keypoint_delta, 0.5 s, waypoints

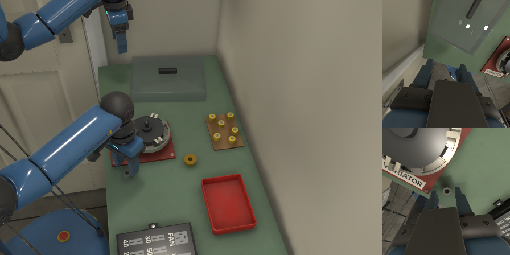R -141 864 591, 0 100 0, 83 0 -55, 40. L -191 746 960, 0 100 0, 33 0 -94, 60. Base. Camera 908, 3 76 64, 100 -3 0

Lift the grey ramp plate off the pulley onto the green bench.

R538443594500501501500500501 L500500500 B500500500
